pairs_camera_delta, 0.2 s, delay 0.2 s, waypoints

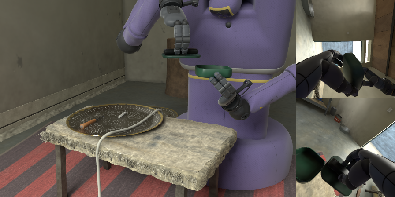R 86 -136 785, 2 96 27, 5 27 -96, 21, tips 17 24 105, 26 60 106, 7 61 106. L 185 -66 829, -72 -67 -18, 2 -28 96, 71, tips 16 1 106, 26 -86 107, 7 -86 107. Camera 688, -1 -96 -27

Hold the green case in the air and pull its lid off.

R: position x=-14 y=+67 z=+29 rotation rx=-0.3 ry=-7.0 rz=-2.0 grip=-14 thumb thumb_x=+6 thumb_y=+41 thumb_z=-25 index index_x=+0 index_y=-32 index_z=-18 middle middle_x=+0 middle_y=-18 middle_z=-7 | L: position x=+66 y=-12 z=+2 rotation rx=-0.2 ry=+0.0 rz=-0.4 grip=-14 thumb thumb_x=+4 thumb_y=-54 thumb_z=-11 index index_x=+0 index_y=+43 index_z=-9 middle middle_x=+0 middle_y=+24 middle_z=-1
